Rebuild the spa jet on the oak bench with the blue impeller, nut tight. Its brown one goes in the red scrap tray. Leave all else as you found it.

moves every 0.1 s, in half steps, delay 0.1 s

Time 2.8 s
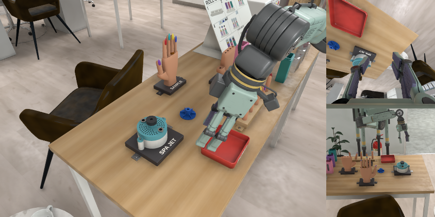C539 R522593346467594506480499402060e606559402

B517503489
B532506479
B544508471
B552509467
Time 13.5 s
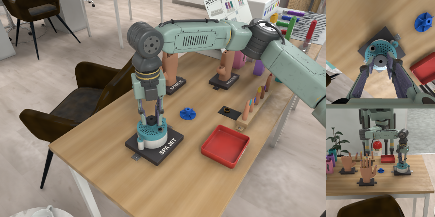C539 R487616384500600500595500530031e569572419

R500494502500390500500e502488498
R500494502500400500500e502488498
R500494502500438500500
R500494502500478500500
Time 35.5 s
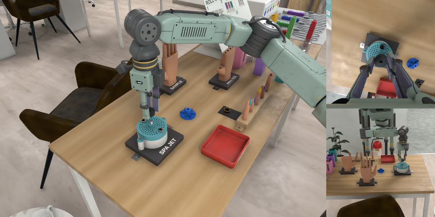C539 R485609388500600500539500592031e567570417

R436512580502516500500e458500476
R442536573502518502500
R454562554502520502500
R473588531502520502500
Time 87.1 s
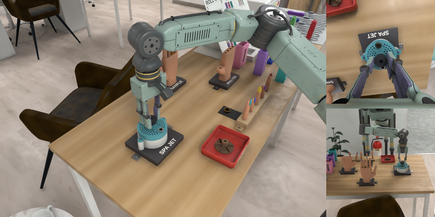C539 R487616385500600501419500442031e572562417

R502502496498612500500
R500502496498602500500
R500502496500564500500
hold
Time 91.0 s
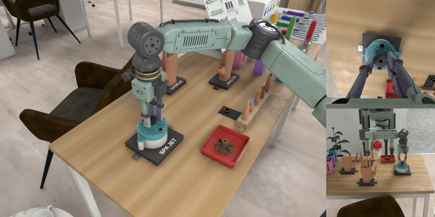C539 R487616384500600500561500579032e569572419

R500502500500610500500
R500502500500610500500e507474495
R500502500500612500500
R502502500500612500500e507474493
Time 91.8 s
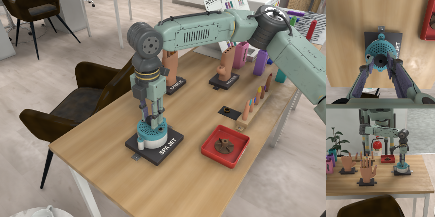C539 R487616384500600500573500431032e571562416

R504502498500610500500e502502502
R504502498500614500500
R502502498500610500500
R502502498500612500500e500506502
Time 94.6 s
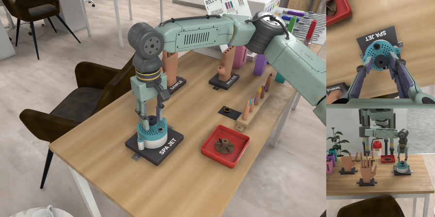C539 R487616384500600500422500437042e570568418

R500500500500388500500e494522503
R500500498500388498500
R500500500500388498500e492518501
R500500500500388500500e500500500
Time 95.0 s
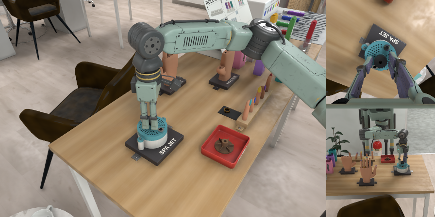C539 R487616384500600500494500400042e569573419

R500500500500390500500e504488498
R500500500500390500500e500498500
R500500500500388500500
R500502500500392500500e504494500
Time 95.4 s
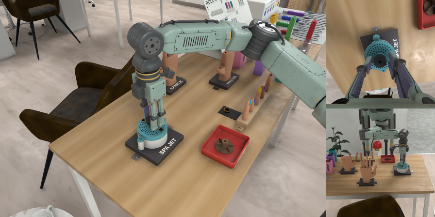C539 R487616384500600500571500430042e569573419

R500502500500390500500e504486498
R500498500500388500500
R500500500500388500500e496516502
R500502500500390500500e502490498
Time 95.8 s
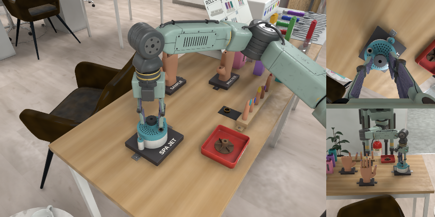C539 R487616384500600500600500505042e569574419

R500500500500390500500e504486498
R500498500500390500500
R500500500500398500460e494516501
R500502500500436500460
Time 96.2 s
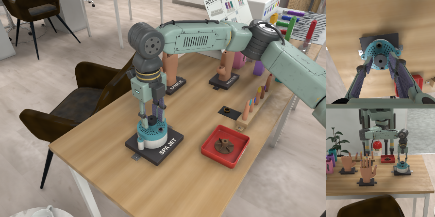C539 R487616384500600500565500576042e569574419

R500500500500488500460
R500500500500546500462
R500500500500590500500e502480496
R500500500500608500500
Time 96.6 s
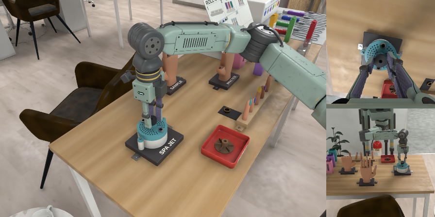C539 R487617384500600500554500584032e569575419

R500500500500608500500e504478496
R500500500500612500500
R500500500500612500500e507474495
R500500500500608500500
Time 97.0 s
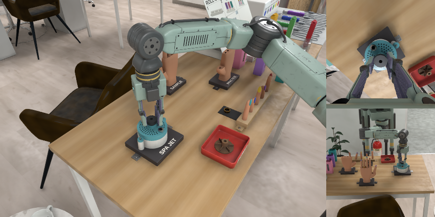C539 R487617384500600500598500517031e570570418

R502500500500610500500e509474495
R502500500500610500500
R502500500500612500500e507470493
R502500500500612500500e504486496
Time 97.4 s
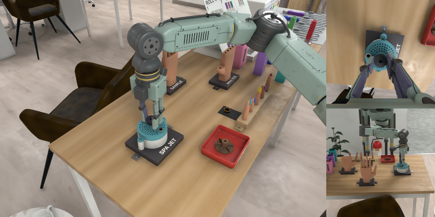C539 R487617384500600500580500440031e571565417

R504500500500610500500
R504500500500608500500
R504500498500610498500e498506502
R504500498500612498500
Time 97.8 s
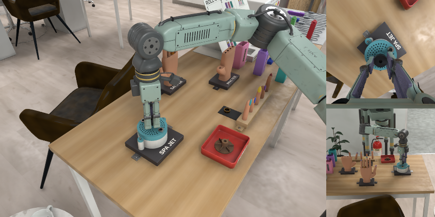C539 R487617384499600500509500400031e572561416

R504500498500610500500
R504502498500610500500e500510504
R504502496500610498500
R502502496498610498500e498504500
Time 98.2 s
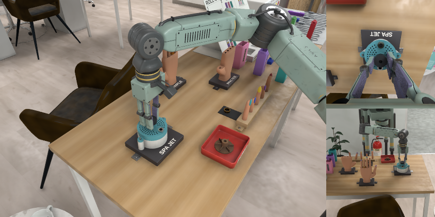C539 R487617385499600501432500427031e572562417

R502502496500608500500e500504502
R502502496500610500500
R502502496498602500500
R502502496498564500500
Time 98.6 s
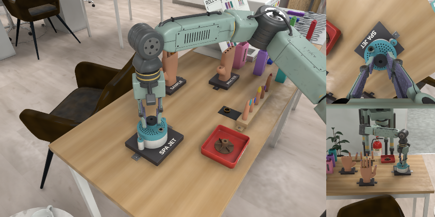C539 R487617385500600501400500501031e571562417

R500502496498522500500e498504500
hold
hold
R500500500500500500500
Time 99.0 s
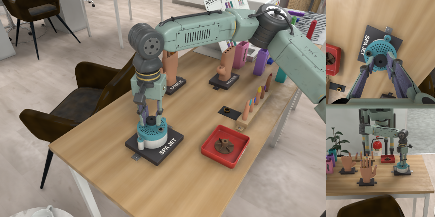C539 R487617385499600500405499530031e572562416

hold
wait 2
R500500498500496500511
R500500496500486498500
R500498496500450498500
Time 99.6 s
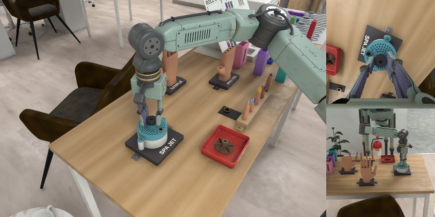C539 R487617385499600500404499529033e572562417

R500500500500414500500e495520506
R500502500500400500500
R500500500500396500500e495522506
R500500500500394498500
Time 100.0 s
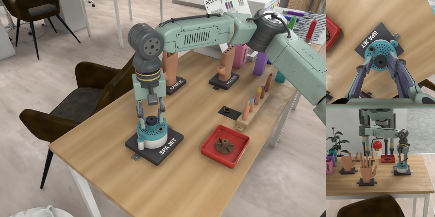C539 R487617384500600500403500475042e571566418

R500500500500392500500e495524506
R500500500500394500500
R500500500500396500500e496520504
R500500500500394498500
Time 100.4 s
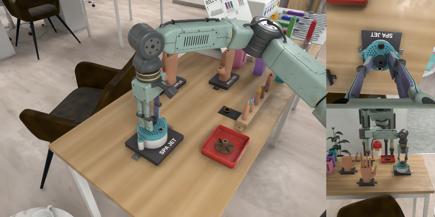C539 R487617384499600500450500413042e570571419

R500500500500394498500e494516501
R500500500500392500500e502496500
R500500500500392500500e504486498
R500500500500394500500
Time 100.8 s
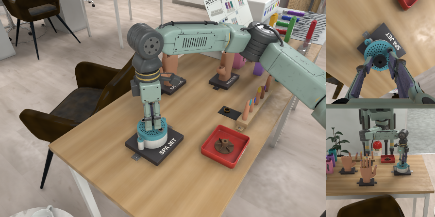C539 R487617384500600500528500404042e569573419

R500500500500394500500e496514502
R500502500500394500500e504494500
R500500500500392500500e504486498
R500498500500394500500e502498500
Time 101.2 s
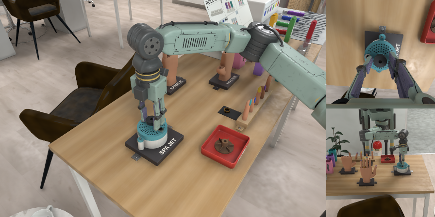C539 R487617384500600500588500453042e569573419

R500500500500400500460
R500500500500440500460
R500500500500490500460
R500500500500542500462e502488498
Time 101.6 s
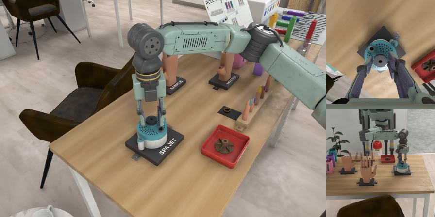C539 R487617384500600500599500517038e568575419

R502502500500582500500
R502502500500598500500e504478496
R502502500500602498500
R504502500500602500500e506480497
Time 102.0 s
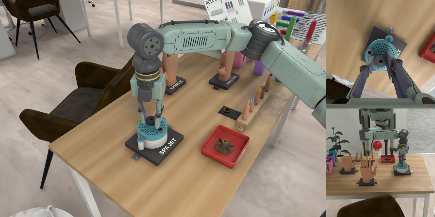C539 R487617384499600500595501469031e569572419

R504502500500602500500
R504502498500604500500e508478497
R504502498500600498500
R504502498500602498500e507474495
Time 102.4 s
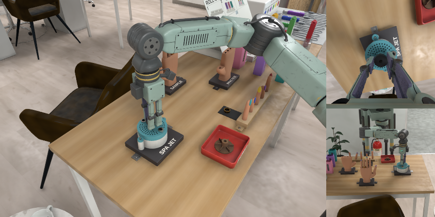C539 R487617384499600500548501412031e570568418

R504502498500602500500
R504502496500602500500e507474493
R504502496498598500500e500496498
R504502496498588498500
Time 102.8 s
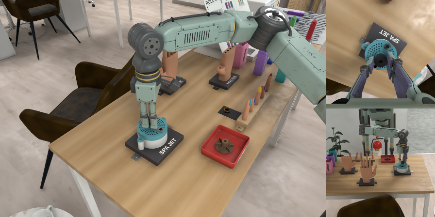C539 R487617385499600501474501403031e571562417

R502502496498576500500
R502502496498570500500
R502502496500566500500e498500500
R500502496500552498500e494510501
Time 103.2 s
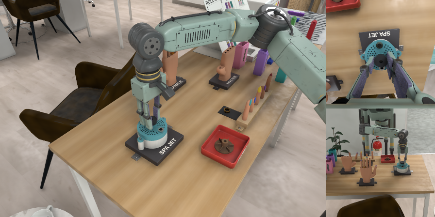C539 R487617385499600500426499433031e572562417

R500500500500482500500e500496498
hold
hold
hold
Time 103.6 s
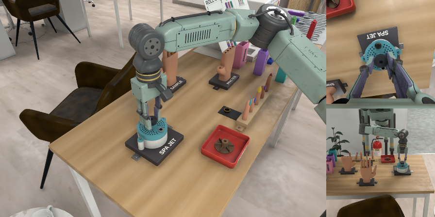C539 R487617385499600501423500436031e572562416

hold
R500498500498498500515
hold
hold
R500500500
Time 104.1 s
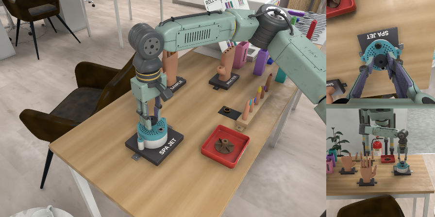C539 R487617385499600500424499435035e572562417

hold
hold
R500494500
R500476500
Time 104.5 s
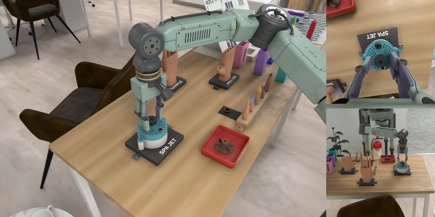C539 R487617385499600500424499435046e572562417

R504458498
R513444495502500504500e514484499
R523438492505500513529e529496511
R538442486508500521500
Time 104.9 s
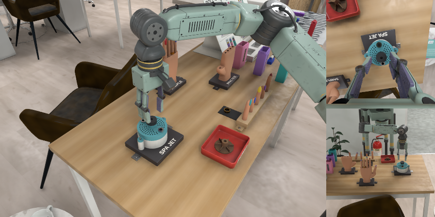C539 R489607384496600501424498435046e573559416

R548446483511502527500e570488519
R550448481511500529500e566504521
R544454484510500525500e557510518
R531468489506500519500
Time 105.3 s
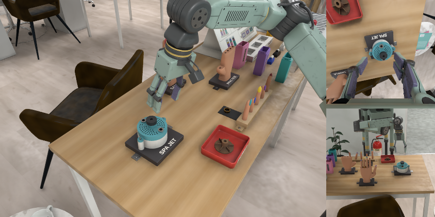C539 R499595380476597508425487435072e587559420

R521480492505500513500
R511490495
R502498498
hold
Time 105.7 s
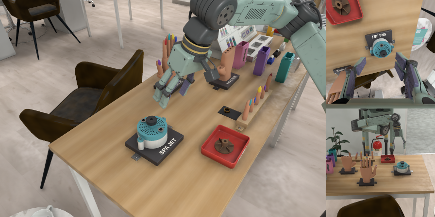C539 R503591379468594511426483434075e593559422

hold
hold
hold
hold
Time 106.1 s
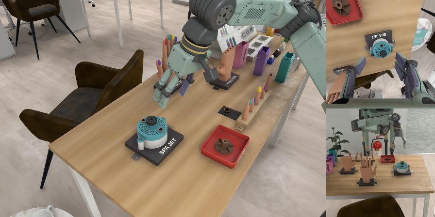C539 R503591379469594511426483434075e593559422

hold
hold
hold
hold
